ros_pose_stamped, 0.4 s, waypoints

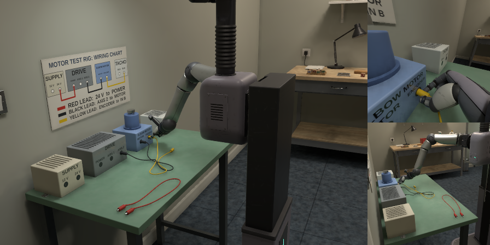R 605 -389 51, 73 11 -67, 15 -99 -1, 2, tips 11 29 104, 13 49 105, 6 38 52, -9 36 47. Base. Camera -356 1034 660, 45 -84 -30, -88 -47 -3
pose: {position: {x: 0.6048, y: -0.3892, z: 0.0505}, orientation: {x: -0.912, y: -0.066, z: -0.403, w: 0.033}}
gripper: {position: 0.0021}
thumb: {thumb_x: 0.0108, thumb_y: 0.0290, thumb_z: 0.1036}
index: {index_x: 0.0132, index_y: 0.0494, index_z: 0.1048}
middle: {middle_x: 0.0058, middle_y: 0.0380, middle_z: 0.0525}
ring: {ring_x: -0.0087, ring_y: 0.0362, ring_z: 0.0471}
base: {forward: 0.0000, left: 0.0000, turn_left: 0.000}

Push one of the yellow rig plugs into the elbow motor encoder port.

pose: {position: {x: 0.6053, y: -0.3893, z: 0.0508}, orientation: {x: -0.911, y: -0.070, z: -0.404, w: 0.035}}
gripper: {position: 0.0000}
thumb: {thumb_x: 0.0119, thumb_y: 0.0360, thumb_z: 0.1016}
index: {index_x: 0.0142, index_y: 0.0424, index_z: 0.1028}
middle: {middle_x: 0.0057, middle_y: 0.0380, middle_z: 0.0532}
ring: {ring_x: -0.0087, ring_y: 0.0362, ring_z: 0.0476}
base: {forward: 0.0002, left: 0.0001, turn_left: 0.001}
